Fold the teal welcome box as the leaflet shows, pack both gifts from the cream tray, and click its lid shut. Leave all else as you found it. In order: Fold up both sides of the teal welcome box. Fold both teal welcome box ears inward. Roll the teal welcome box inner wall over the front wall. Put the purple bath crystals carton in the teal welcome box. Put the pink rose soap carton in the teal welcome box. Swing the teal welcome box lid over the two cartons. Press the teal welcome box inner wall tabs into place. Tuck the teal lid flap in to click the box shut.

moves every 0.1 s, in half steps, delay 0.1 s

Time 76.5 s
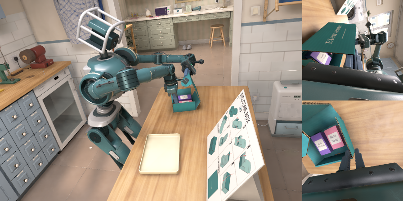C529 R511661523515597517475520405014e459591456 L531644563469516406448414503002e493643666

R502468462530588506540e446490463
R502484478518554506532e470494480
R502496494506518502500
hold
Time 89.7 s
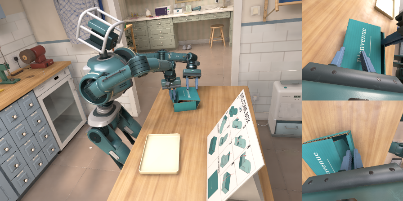C529 R507668542501600500400501503009e473586482 L539665559485569429402482503045e502637657

R500510500500498502509
R500502500 L500504500
R498502500
R498516500
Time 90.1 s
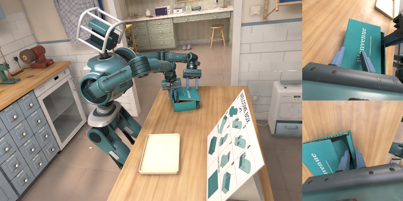C529 R507669542500600500400500502018e473587482 L540665559485569429402482503045e502637657

R500528500
R502532500
R504532500
R504534500
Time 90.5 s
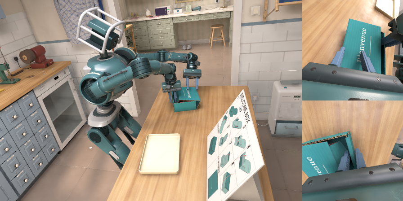C529 R507673542500600500400500502018e475589482 L540665559485569429402482503045e502637657

R502534500
R502530500
R502518500
R500508500
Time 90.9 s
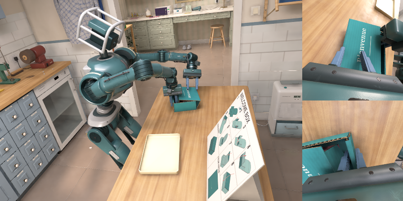C529 R508680542500600500400500502018e476592483 L539665559485569429402482503045e502637657

hold
hold
R496500500500500502482
R494498500
hold
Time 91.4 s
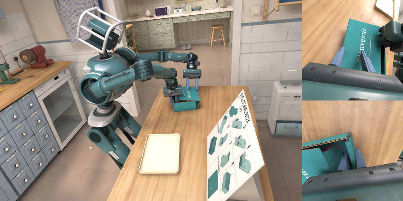C529 R508680542500600500400500502018e477593483 L539665559485569429402482503045e502637657

R500498500500500500500
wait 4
R502498502
hold
hold
R502498502500500500505 L498492500502500500495
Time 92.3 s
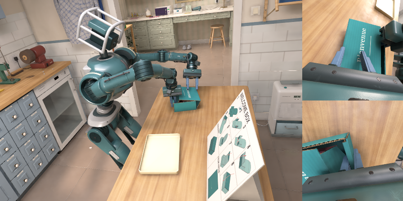C529 R507680542499600500400499503009e476593483 L539665559485569429402481503045e502637657

L494480500
R500500500 L480464504502500496500
L460458510502502492495
L442462511504502490500
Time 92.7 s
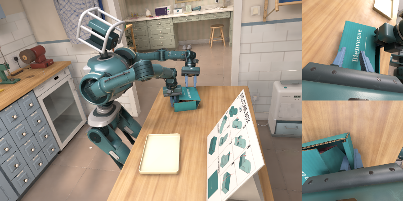C529 R507680542499600500400499502009e477593483 L536660559486571431401483503036e502635658

L430474509504500490495
L422486507504500490500
L418496507504500490495
L424512505504502490500
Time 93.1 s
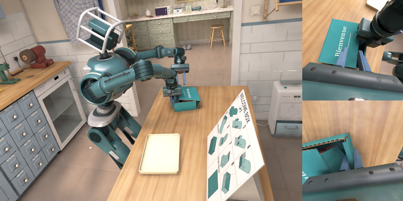C529 R507680542499600500400499502009e477593483 L521655561492574433400491502026e497631666

L436526503504502490495
L458536502506502492500e490496512
L480538502504500492495e492502508
L494532500502500494500
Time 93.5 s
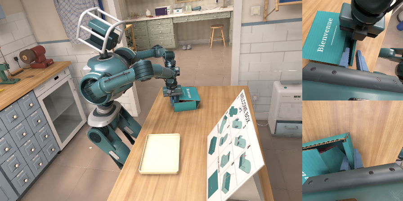C529 R507680542499600500400499503009e477593483 L509660562496576435400498503020e493630670

L498524500502500498495
L500518498
L500516498500500500497
L500516498
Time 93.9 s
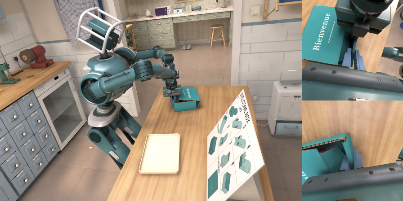C529 R507680542500600500400500503009e476593483 L508665562499577436400501503006e493632670

L504522496502500502497
L504522496502500502500
L504524498
hold
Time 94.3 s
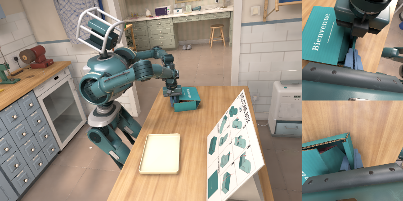C529 R507680542500600500400500503009e477593483 L508665562498576435400501503002e492632671

hold
R502498502500500500510 L504524498504500502505
hold
R504500500
